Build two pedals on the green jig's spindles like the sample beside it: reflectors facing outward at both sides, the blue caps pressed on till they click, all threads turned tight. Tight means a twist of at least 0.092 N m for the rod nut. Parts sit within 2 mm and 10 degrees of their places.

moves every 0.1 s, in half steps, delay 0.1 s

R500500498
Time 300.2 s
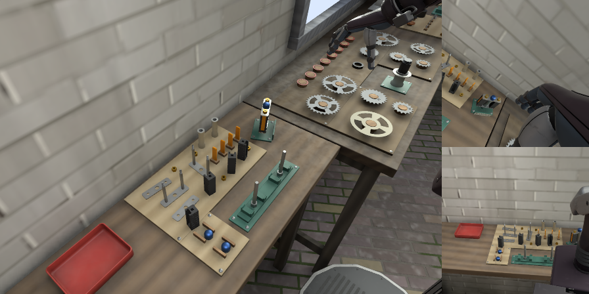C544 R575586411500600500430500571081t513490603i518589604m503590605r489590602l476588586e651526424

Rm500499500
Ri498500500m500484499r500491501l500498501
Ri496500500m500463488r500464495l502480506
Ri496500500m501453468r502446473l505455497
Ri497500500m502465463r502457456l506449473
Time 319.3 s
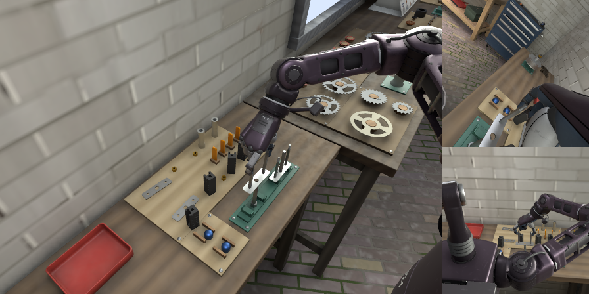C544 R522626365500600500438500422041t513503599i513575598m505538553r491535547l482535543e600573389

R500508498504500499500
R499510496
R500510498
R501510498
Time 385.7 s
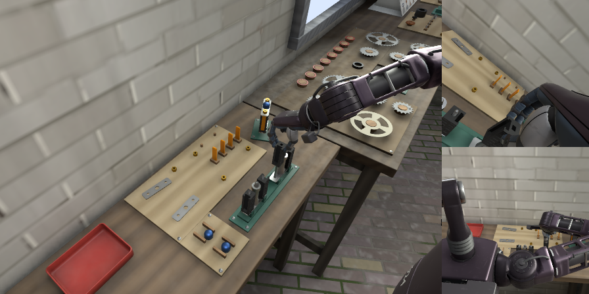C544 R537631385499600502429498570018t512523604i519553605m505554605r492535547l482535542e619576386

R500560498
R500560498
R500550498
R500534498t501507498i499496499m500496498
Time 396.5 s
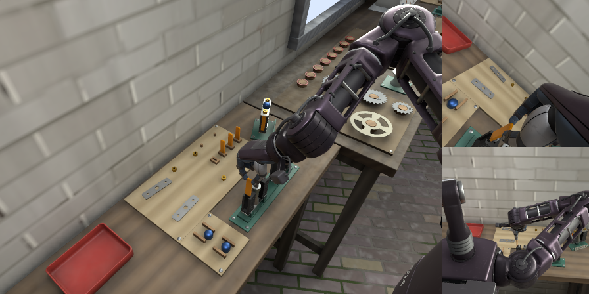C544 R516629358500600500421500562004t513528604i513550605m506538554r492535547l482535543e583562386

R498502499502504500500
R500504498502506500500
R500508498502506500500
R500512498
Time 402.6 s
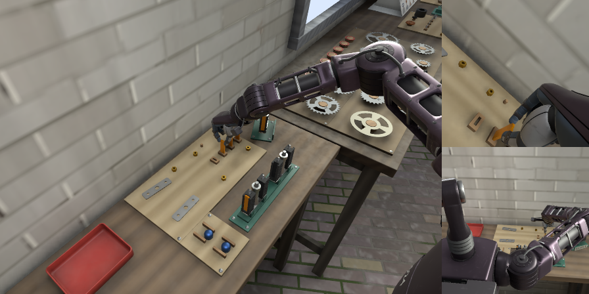C544 R503652412500600500422500562004t512527605i513551606m506537562r492534555l482533550e582580388

Rt501508497i502491497m500500497r500500498l501500498
hold
Rt500509497i501491497m500500497r500500497
Rm500500497l500500498
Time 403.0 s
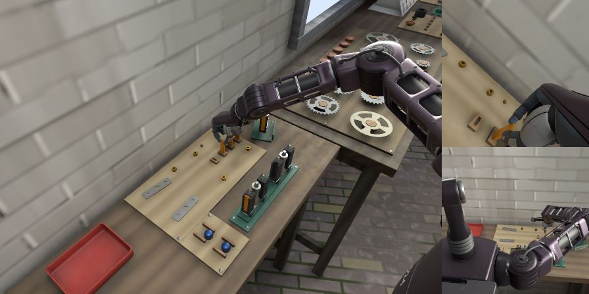C544 R503652412500600500422500562003t513528604i514550606m506537560r492534554l482533548e582581388

Rt501509498r500500498
Rm500500497r500500498l500500498
hold
Rm500500497r500500498l500501498
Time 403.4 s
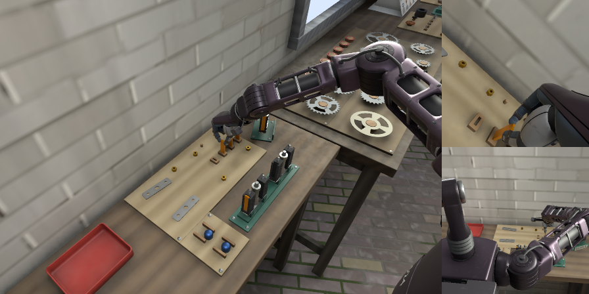C544 R503652412500600500422500562003t512528605i513550605m506537556r492533551l482533546e582581388

hold
R501498498
Rm500501499r499501499l500501499
hold
R500498498
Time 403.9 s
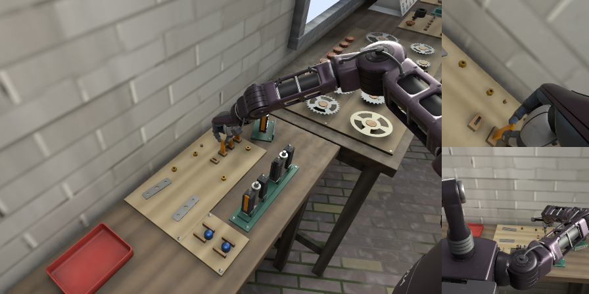C544 R503652412500600500422500562003t513528605i513550605m506537554r492534549l482534544e582581388

hold
Rr500501499
R501482498
R501454496
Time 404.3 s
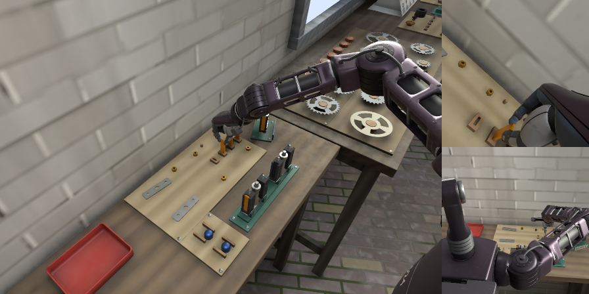C544 R503652412500600500422500562003t513528605i513550605m506538554r491534548l482535544e582581388

R509430485
R522418465e537450501
R538424441
R553442416
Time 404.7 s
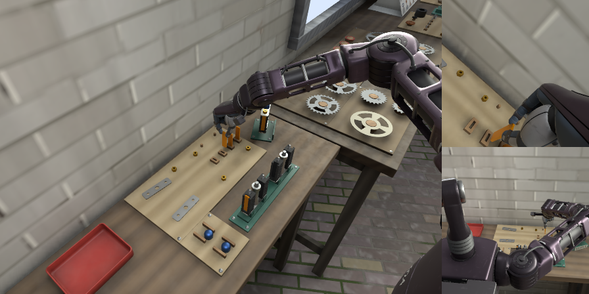C544 R505639408500600500422500562003t513528605i513550605m506538554r491535548l482535544e589572389

R563456401
R568462394
R569464391e557482496
R567466392
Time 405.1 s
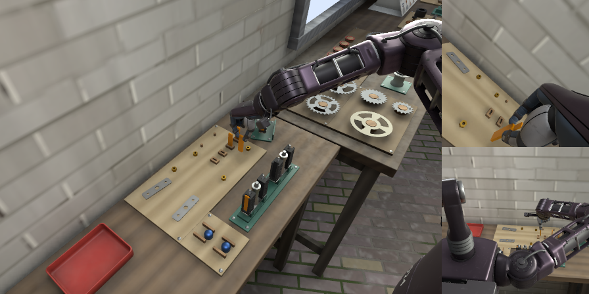C544 R516631392500600501422499562003t513528605i513550605m506538554r491535548l482535544e599569389

R557482409
R541508434
R522522463
R508518483
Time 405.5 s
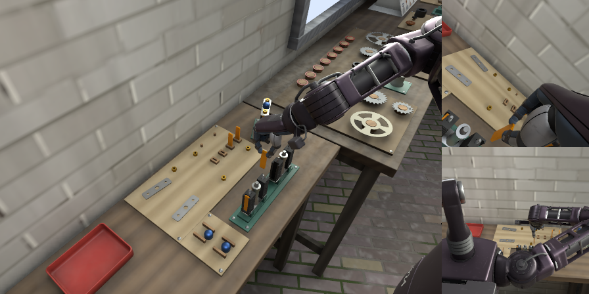C544 R527627374500600501422499562003t513528605i513550605m506538554r491535548l482535544e605568388

hold
hold
hold
hold
hold
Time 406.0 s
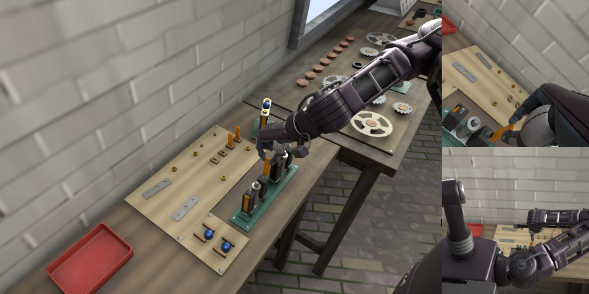C544 R528629372500600500422500562003t513528605i513550605m506538554r491535548l482535544e605569388

R498500499
hold
hold
R500500498
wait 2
R500500498
R500504498502504500500
R499508496
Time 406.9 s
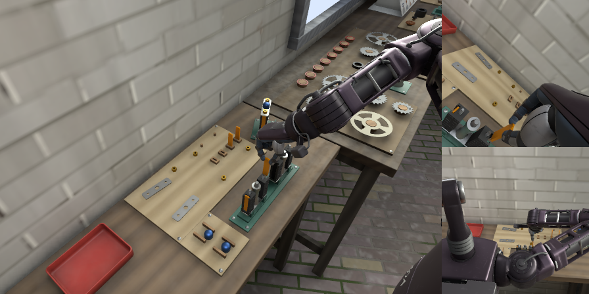C544 R528630373500600500422500562003t513528605i513550605m506538554r491535548l482535544e605569388

R499510496
R499510496
R500512498
R500510498
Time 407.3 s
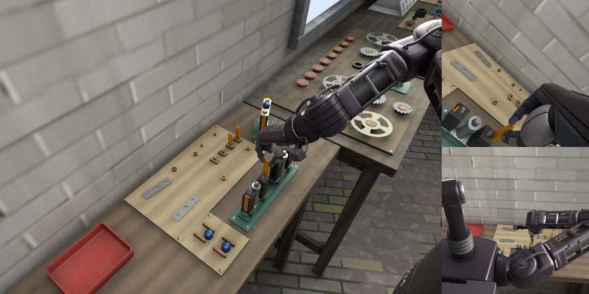C544 R528631372500600501423500564003t513528605i513550605m506538554r491535548l482535544e604570388

R500506498500502500500
hold
hold
R499524496502498500500
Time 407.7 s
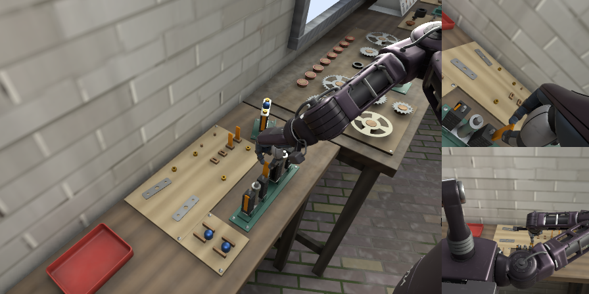C544 R528633373500600501424500564003t513528605i513550605m506538554r491535548l482535544e603571389

R499546496e486518503
R500550498e484520502
R500536498502500500500t501507498i501494498
R501520498t500502499i500498499
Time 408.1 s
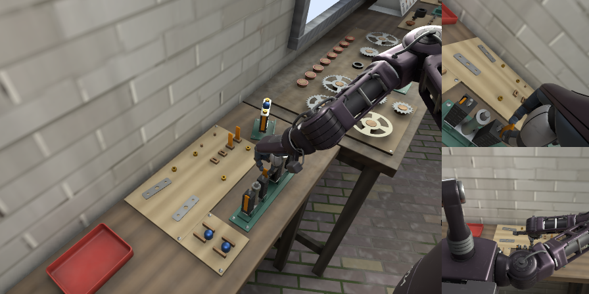C544 R528641373501600502423500564003t513528605i513550605m506538554r491535548l482535544e601574389

Rt500499500i500501500
Rt500497500i500503500
Rt500495500i500505500
Rt500495500m500500503r500499502l500500502
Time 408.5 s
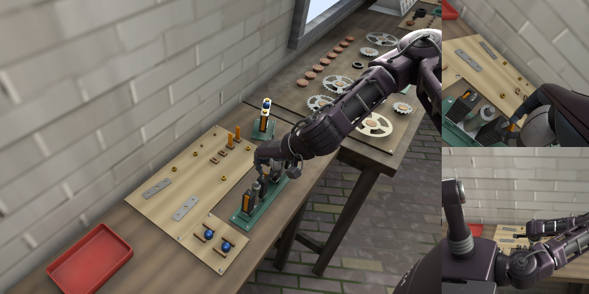C544 R528642372501600502423499564006t512526605i513552606m506538554r491535548l482535544e600575389

Rt500497500m500499505r500499505l500499503
Rm499500505
Rm499500502r500499503l501498503
Rt500501500m500500502r500499502l501499503
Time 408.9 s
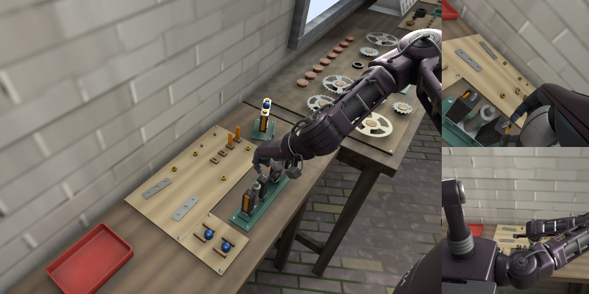C544 R528642372501600502423499564012t512522605i513556605m506537558r492534552l482534546e600575389

Rm500500502r500500502
hold
Rm500500502r500500501l500500501
Rr500500501l500500501
R498484499t500498500i499501500
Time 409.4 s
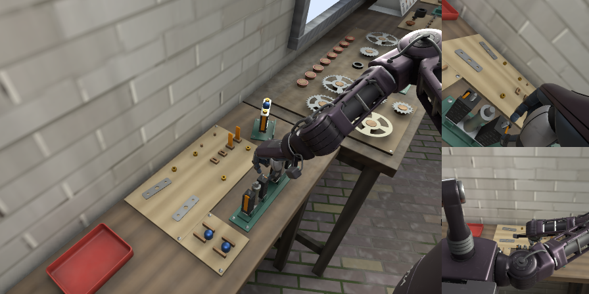C544 R528642372501600502423499564011t512523605i513556605m505537561r492533555l482533549e600574389

R498454499m500500501
R490440519i500501500
R478446551
R464474584e510486498
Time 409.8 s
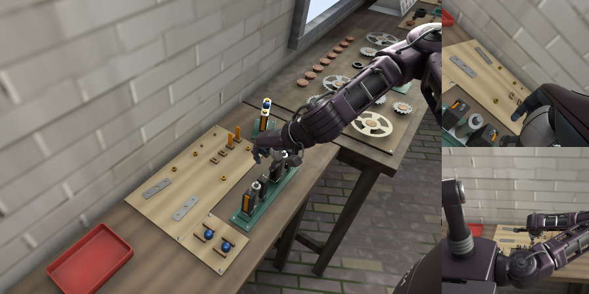C544 R526633377501600502423499564014t512521605i513557605m505537562r492534555l482533550e603570389

R454504603498500500500e492498500
R451526614e476506502
R450534618
R451534616500500502500
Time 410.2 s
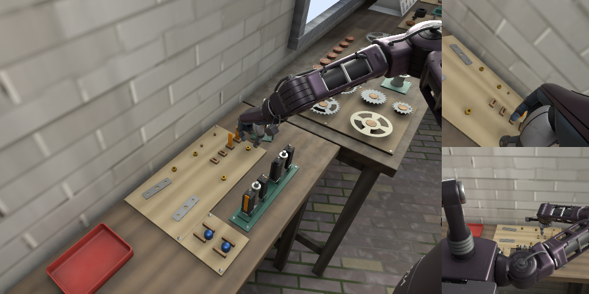C544 R518635396501600501423500564014t512521605i513558605m505537562r492534555l482533550e601570389

R453534613
R460540595500502502500
R471548563
R485544531
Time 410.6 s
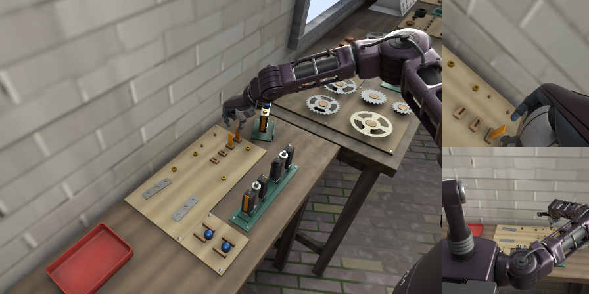C544 R510643417500600500423501564014t512521605i513558605m505537562r492534555l482533550e591574389

R496526509
hold
hold
hold
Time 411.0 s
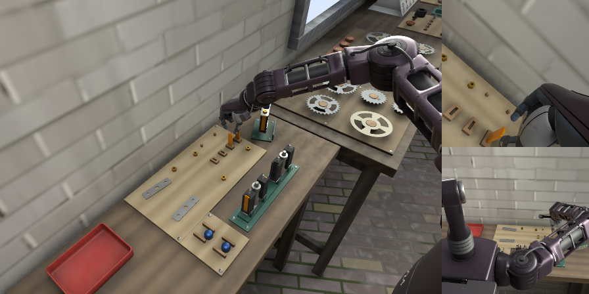C544 R509647420500600500423500564014t512521605i513558605m505537562r492534555l482533550e587578389

hold
hold
R501498496
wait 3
R500504498500496500500e498494499
R500512498500494500500e496500499
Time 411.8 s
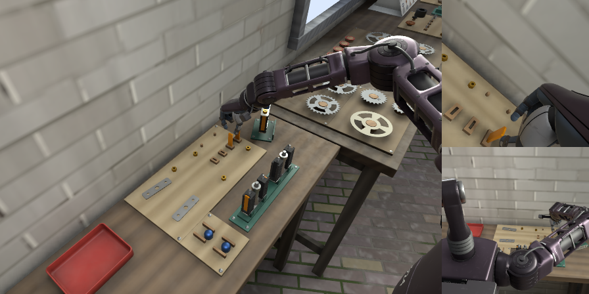C544 R509648420500600500423500564014t512521605i513558605m505537562r492534555l482533550e587578389

R500520498
R501526496
R501518496
Re502512501
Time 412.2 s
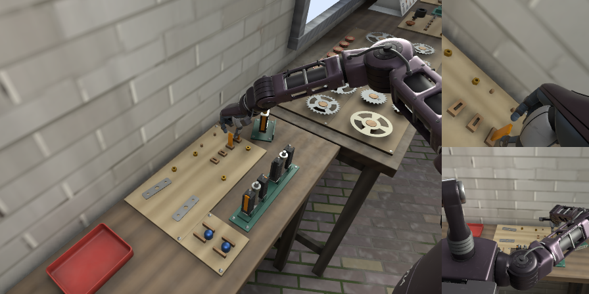C544 R509652420500600500422500562014t512521605i513558605m505537562r492534555l482533550e586579389

hold
Rt500506500i500495500
hold
Rt500506500i500494500
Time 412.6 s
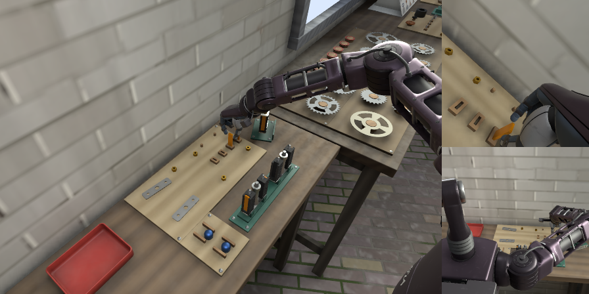C544 R509652420500600500422500562010t512524605i513555606m505537562r492534555l482533550e586581389

Rt500505500i500494500
Rt500505500i500494500
Rt500502499i500497499
Rt501507497i501493497m500499499r500500499l500500499
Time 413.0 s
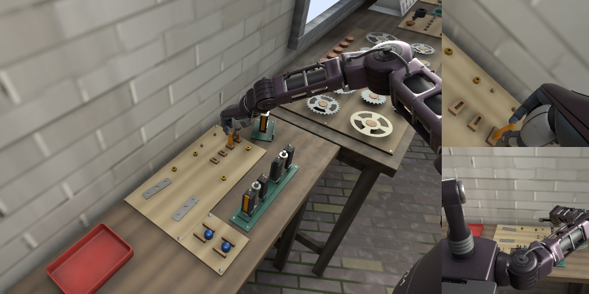C544 R509652420500600500422500562004t512528605i513551606m505537562r492534555l482533550e586581389

Rt501509497i501491497m500500497r500500497l501500498
hold
Rt501509497m500500497l501500498
Rm500500497r500500498l500500498
Rr500500498l500500498
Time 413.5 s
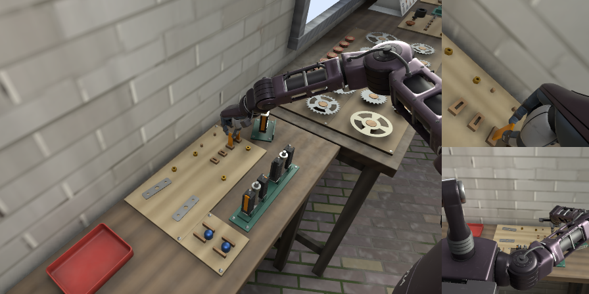C544 R509652420500600500422500562003t512528604i513550606m506537559r492533553l483533548e586581389

hold
Ri502491497m500500498r500500498l500501498
R501482498
R501454498
R507426488t501509498m500500498r500501499l500501499
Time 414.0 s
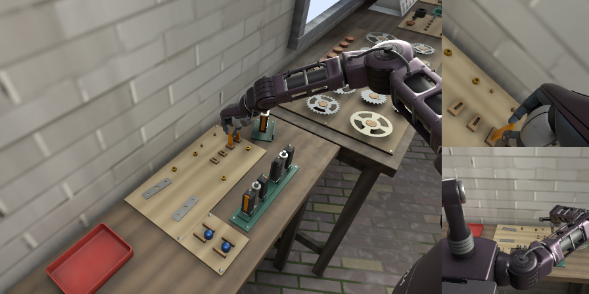C544 R509650420500600500422500562003t512528604i514550606m506537555r492533550l482534545e587580389

R518408473
R536406454
R551414433r500501499l500501499e573458496
R563422418e580464492
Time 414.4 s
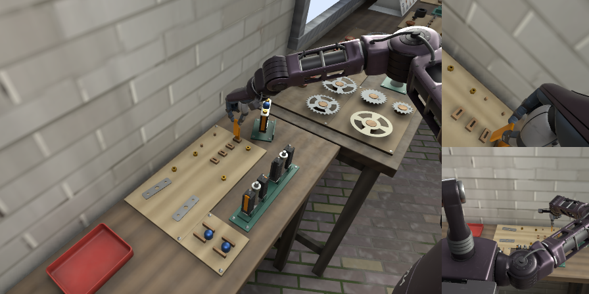C544 R513634414500600501422500562003t512528605i514550606m506537554r492534549l482535544e595573389

R568428410
R567432408
R568440410
R565470415
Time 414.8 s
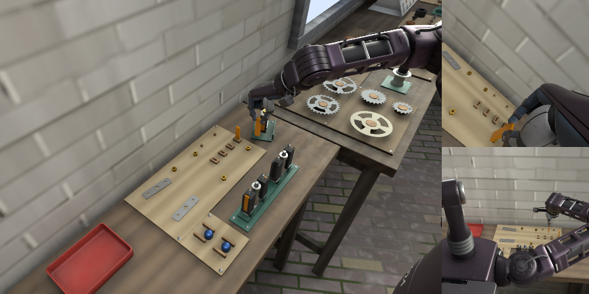C544 R526619397499600501422499562003t512528605i514550606m506537554r492535548l482535543e610568387

R555516426500502498500
R538554447
R519574470e509520502
R507560488
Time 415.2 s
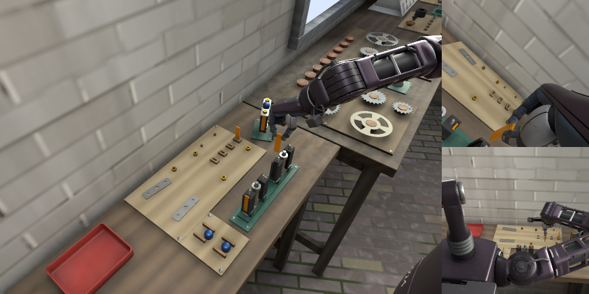C544 R536623384500600501422499563003t512528605i514550606m506537554r492535548l482535543e620571386

R500532494
hold
Rt502509497r499501499
hold
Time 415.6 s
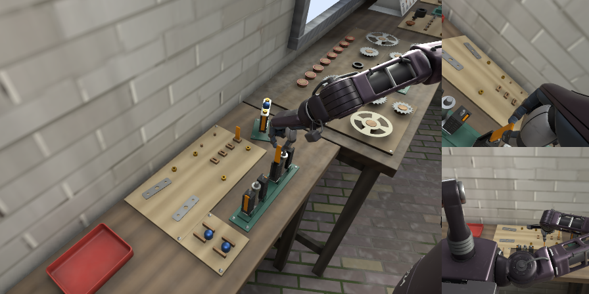C544 R537630383500600501422500563003t512528605i514550606m506537554r492535548l482535543e619573386

hold
hold
hold
R498498500
hold
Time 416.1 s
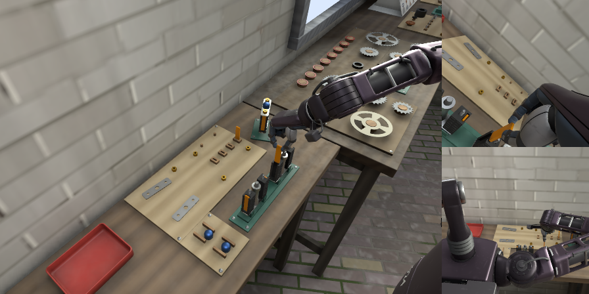C544 R537630383500600501422500563003t513528604i514550606m506537554r491536547l482535543e619573386

hold
hold
R499502496502502501500
R501504496507508502500
R501508496507508502500
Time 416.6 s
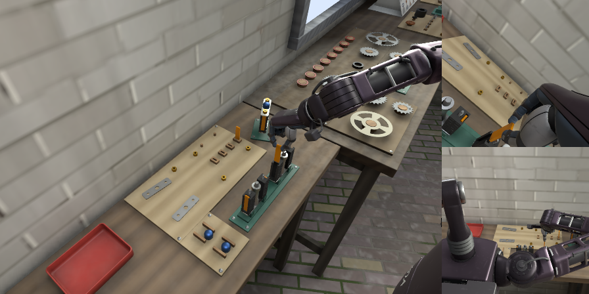C544 R536629384500600501423499563003t513528604i514550606m506537554r491536547l482535543e619573386

R500510498504506501500
R500512498
R500512498
R500510498
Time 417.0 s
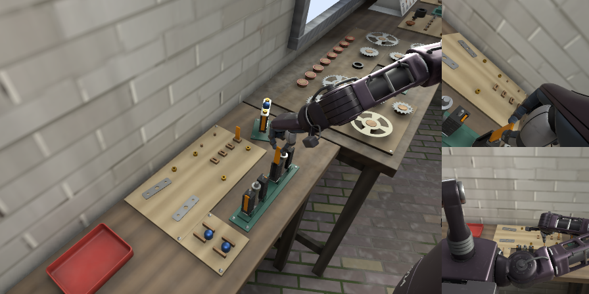C544 R537632383499600504425497567003t513528604i514550606m506537554r491536547l482535543e618574386

hold
hold
hold
R499524496
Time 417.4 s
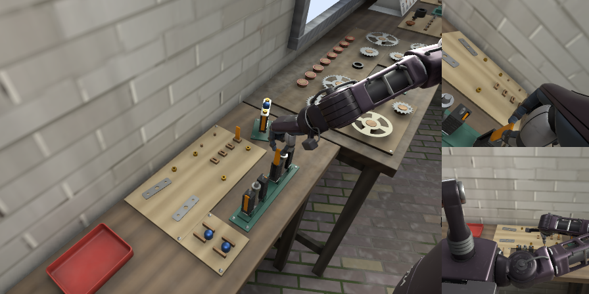C544 R537633384499600504425497566003t513528604i514550606m506537554r491536547l482535543e618574387

R499546496500500502500e495530503
R500552498
R500538500t501506499i500494498
R500520498t501502499i500498499
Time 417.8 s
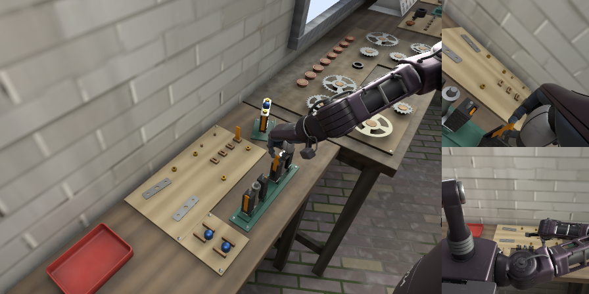C544 R536640383498600504425496566003t513528604i514550606m506537554r491536547l482535543e617578387

Rt500499500i500501500
Rt500497500i500503500
Rt500495500i500505500
Rt500495500i500505500m500501503r500500501l500499503
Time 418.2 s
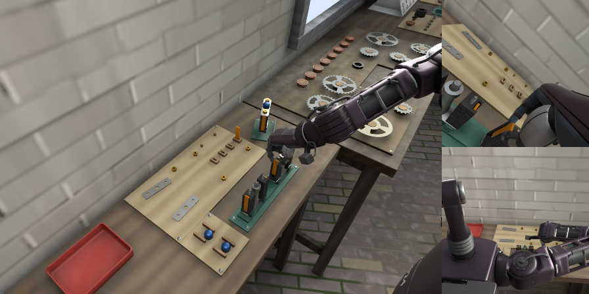C544 R536643383498600504425496566006t513526604i514552606m506537554r491536547l482535543e616579387

Rt500497500m500500504r500498505
Ri499501500m500500505r500499504l501498504
Rm500500505l500499502
Rm500499503r501499503
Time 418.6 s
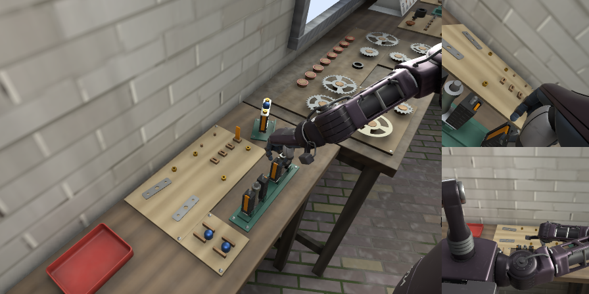C544 R536642383498600504425496566012t513522605i513557606m506537558r491534551l482534546e616579387

Rm500499503l500500501
Rm499500501r500499503
Rm499500501r500500502l501499503
Rm500500501
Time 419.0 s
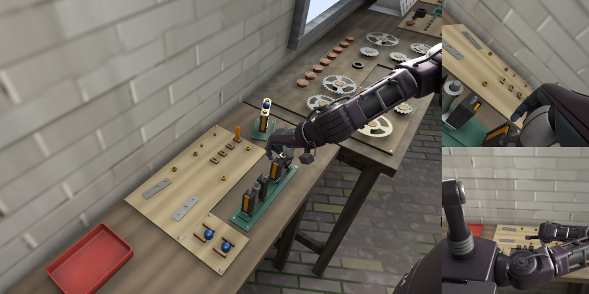C544 R536642383498600504425496566012t513522605i513557606m505537561r492533555l482533549e616579387

R500484498t500499500i500501500m500500501l500500501
R498456500
R490440517
R475446546500498498500
R460472576498496499500
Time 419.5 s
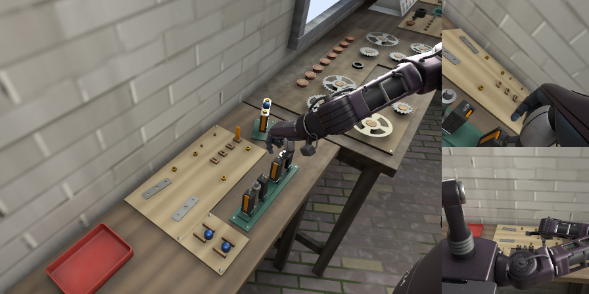C544 R535634386498600504425496566013t513521605i513558606m505537562r492533555l482533550e617576387

R447504598498496499500e463490508
R442526606498496499500e445494510
R443534608498494499500e437500510
R444536605498494499500e428504508
